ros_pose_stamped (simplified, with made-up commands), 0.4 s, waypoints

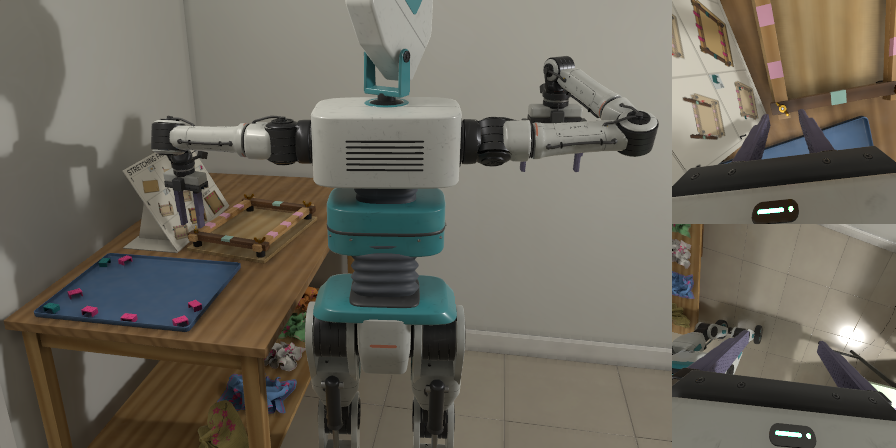R 310 -429 1076, 0 0 -100, 0 -100 0, 128. L 416 612 860, 7 -2 -100, -34 -94 -1, 54. Base. Camera -1459 -46 1623, 92 10 -38, 10 -99 -3
right_pose: {position: {x: 0.3100, y: -0.4293, z: 1.0764}, orientation: {x: -1.000, y: 0.000, z: 0.000, w: 0.000}}
right_gripper: {position: 0.1280}
left_pose: {position: {x: 0.4161, y: 0.6121, z: 0.8596}, orientation: {x: 0.985, y: -0.170, z: 0.036, w: 0.003}}
left_gripper: {position: 0.0536}
base: {forward: 0.0000, left: 0.0000, turn_left: 0.000}

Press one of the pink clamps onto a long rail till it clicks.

right_pose: {position: {x: 0.3099, y: -0.4291, z: 1.0766}, orientation: {x: -1.000, y: 0.000, z: 0.000, w: 0.000}}
left_pose: {position: {x: 0.2780, y: 0.6714, z: 0.8519}, orientation: {x: 0.990, y: 0.041, z: 0.135, w: -0.009}}
